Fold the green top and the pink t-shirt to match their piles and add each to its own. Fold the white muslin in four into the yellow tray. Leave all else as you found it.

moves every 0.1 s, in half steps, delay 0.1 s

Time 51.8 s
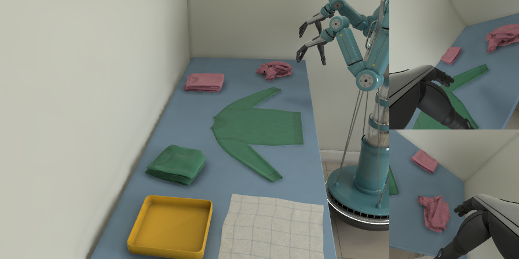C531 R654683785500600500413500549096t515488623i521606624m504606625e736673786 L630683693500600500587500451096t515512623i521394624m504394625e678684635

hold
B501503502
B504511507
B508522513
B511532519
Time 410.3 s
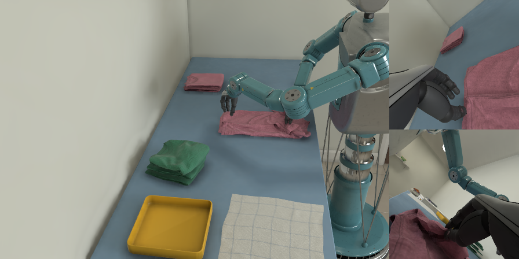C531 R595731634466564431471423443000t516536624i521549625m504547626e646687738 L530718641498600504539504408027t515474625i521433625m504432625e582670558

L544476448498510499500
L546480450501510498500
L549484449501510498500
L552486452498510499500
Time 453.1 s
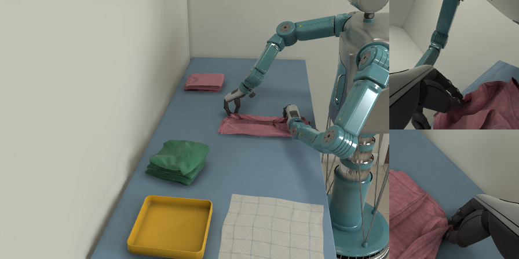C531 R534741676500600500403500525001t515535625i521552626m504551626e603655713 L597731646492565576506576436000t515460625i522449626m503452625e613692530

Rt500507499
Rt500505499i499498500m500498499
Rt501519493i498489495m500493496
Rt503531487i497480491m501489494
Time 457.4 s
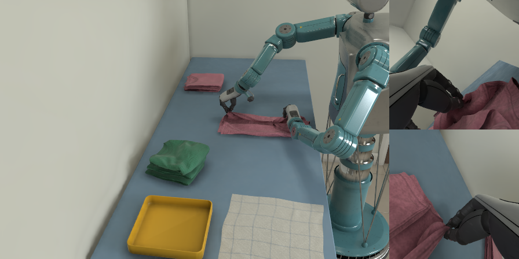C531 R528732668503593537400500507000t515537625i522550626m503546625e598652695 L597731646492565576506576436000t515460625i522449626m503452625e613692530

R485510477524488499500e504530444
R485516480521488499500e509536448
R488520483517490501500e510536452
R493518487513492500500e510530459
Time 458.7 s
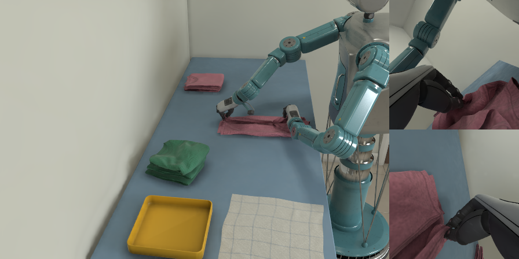C531 R524737663499585553400500497000t515537625i521551626m503546624e601662679 L597731646492565576506576436000t515460625i522449626m503452625e613692530

R499500494t500490499i500516500m500516501e503512493
R498500496t500486500i499519500m501516500e503514493
R498500496t500490500i500511499m501511500e502512491
R497500495t500496500i500503499m501506500e503508493
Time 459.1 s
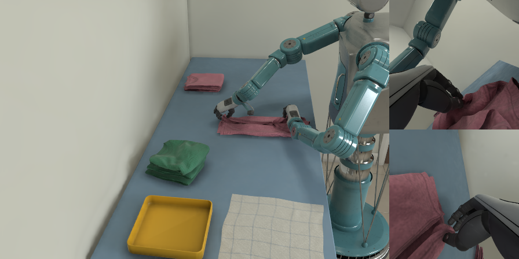C531 R524737662499585553400500497025t515527624i521569626m504565625e602664678 L597731646492565576506576436000t515460625i522449626m503452625e613692530

R498500496i500498499m500502500e501508493
R500500497t500501500i500498500e499504494
Re500502497
R500500500i500501500
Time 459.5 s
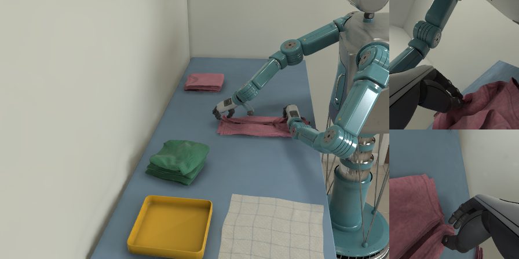C531 R523737661499585553400500497025t515527624i521567625m504567625e602665677 L597731646492565576506576436000t515460625i522449626m503452625e613692530

Rt500506499i500498500m500499500
Rt501510498i500495499m500497499
Rt501511497i500494498m500496499
Rt500507498i500496499
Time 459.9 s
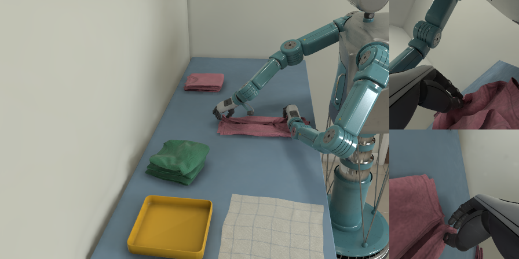C531 R523737661499585553400500497014t516535622i521563624m504564624e602665677 L597731646492565576506576436000t515460625i522449626m503452625e613692530

R500496500498498499500t500501500i500499500m500499500
R500488500493494499500t499496502i500502501
R502478501486490499500t499495502m500501501e491492562
R502472501481486498500i500502501m500500501e494490575
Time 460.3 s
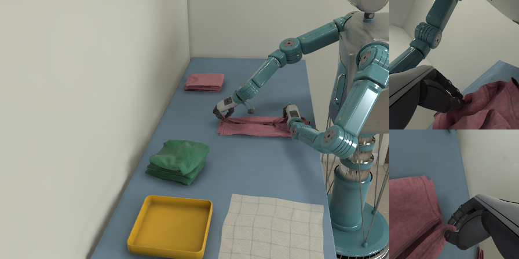C531 R523734661497587548400500493014t515535623i521563624m504564624e601664684 L597731646492565576506576436000t515460625i522449626m503452625e613692530

R503470503480484496500t500494501i500502501m500502501
R505470504480480496500t500494501i500503501m500503501
R505472507478478495500
R507474511481476492500
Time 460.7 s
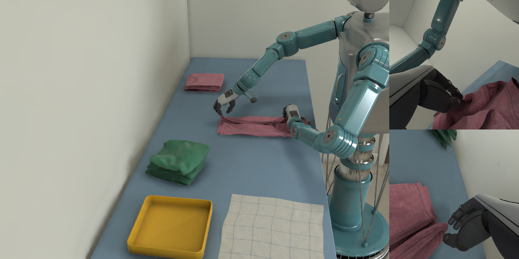C531 R524728662494594532403501477023t515528624i521566625m504566626e601660699 L597731646492565576506576436000t515460625i522449626m503452625e613692530

R509476515482474491500
R509476520482474491500t500499500
R511478527481476492500
R512480533481476492500
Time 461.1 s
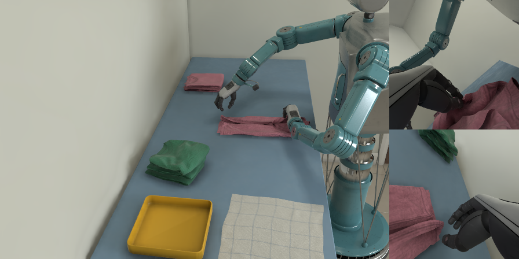C531 R527723666494598519409503460024t515527624i521566625m504567626e604658712 L597731646492565576506576436000t515460625i522449626m503452625e613692530

R514484537482474491500
R514484540483474492500
R516488541483476492500
R516490541485478493500
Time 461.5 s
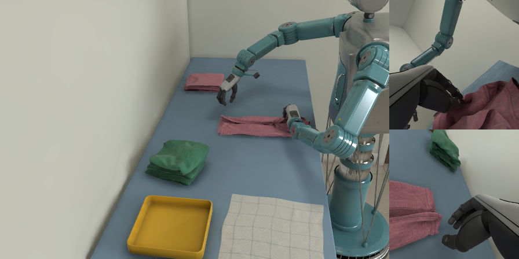C531 R529720672497600508416502445025t515527624i521566625m504567626e608656723 L597731646492565576506576436000t515460625i522449626m503452625e613692530

R512494536487482494500
R510498529491486495500e512500520
R507500516494492498500
R502498507498496499500
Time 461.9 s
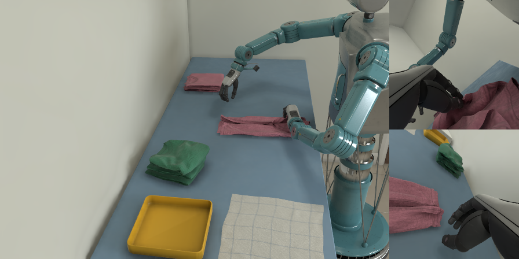C531 R532720678500600500422500437025t515527624i521566625m504567626e611657728 L597731646492565576506576436000t515460625i522449626m503452625e613692530

hold
R500500500
hold
L500502500
L500506497496500499500
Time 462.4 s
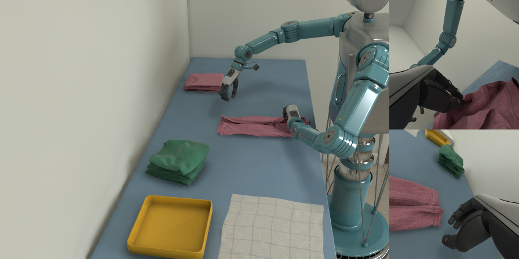C531 R532719678500600500423500436025t515527624i521566625m504567626e611657728 L596731646492565576506576436000t515460625i522449626m503452625e613692530

L499508494491500498500
L498510493488500498500
L498510493488500498500
hold
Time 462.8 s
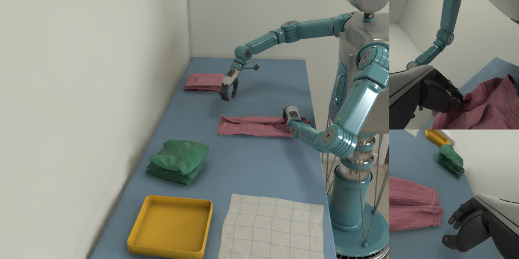C531 R532719678500600500423500436025t515527624i521566625m504567626e611657728 L596733645493570571507571430000t515460625i522449626m503452625e611691529

hold
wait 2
L500498497t504466483i497522489m502509495
L498498493t502482492i499508496m502500498
L499496492t500504498i499490500m501488500
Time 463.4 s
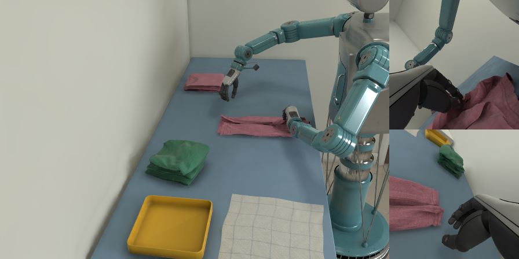C531 R532719678500600500423500436025t515527624i521566625m504567626e611657728 L596733644493571570507571430000t515459625i522448626m503451625e611690528

L499496492t500513499i499488499m502481501
L499498492t500516500i499485499m501484500
L499498492t500512501i500490500m501490500
L499496492t500504500i500496500m500497500
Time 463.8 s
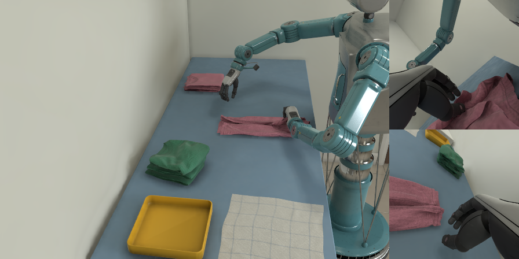C531 R532719678500600500423500436025t515527624i521566625m504567626e611657728 L596733642493571570507571430024t515473624i521433625m504434625e611689527

L498496493
L498498496i500501500
Lm500501500
hold
hold
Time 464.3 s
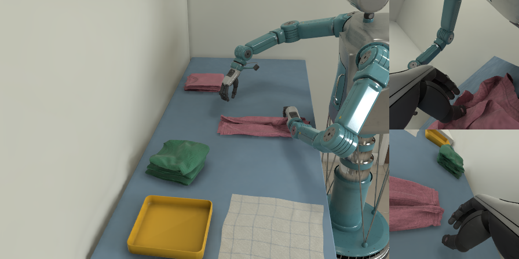C531 R532719678500600500423500436025t515527624i521566625m504567626e611657728 L596732641493571570507571430024t515473624i521434625m504434625e611688526

hold
R500500497t500498500i500502500m500502500 L498496490496500499500t500503500i500497500m500497500
R500502497t500493500i500507500m500507500 L495490481490498500500t500507500i500493500m500493500
R499502494t500493500 L491486472487496500500
R499502494 L490484471486496499500
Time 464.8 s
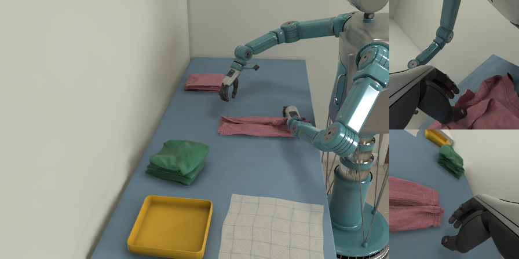C531 R532720678500600500423500436035t515522624i521572625m504572626e611657727 L595731638492575566508567426035t515478624i521428625m504428625e611685523

R499502494 L484480469483494496500
R499504494 L479474468483492496500
R498504493 L472470467483492496500
R498504493 L465468470483492496500
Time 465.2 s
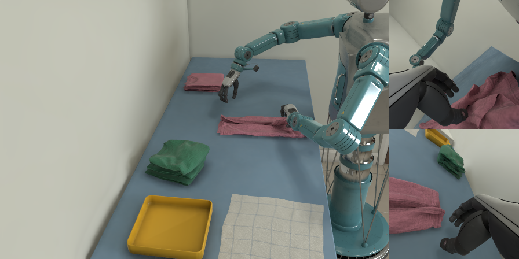C531 R532720676500600500423500436039t515520624i521573625m504574626e611657726 L590726631491582556514557419038t515480624i521427625m504427625e609677518

R498504493 L456466472481490495500
R499504492 L452466474480490496500
R499502492 L446468477480490496500
R498504493 L443472482481490495500
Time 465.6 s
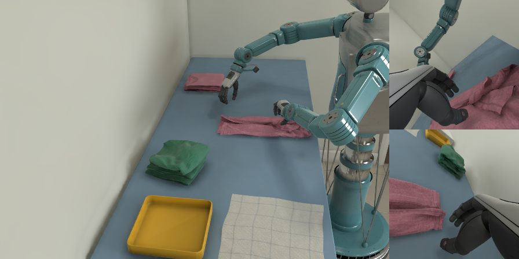C531 R531721675500600500423500436039t515520624i521573625m504574626e610658725 L581719625490590543521544413038t515480624i521427625m504427625e603665516

R498504493 L438476491479490494500
R499506492 L437482498478490495500
R499506492 L435488507480490496500
R499506492 L434496511484490495500e456468542
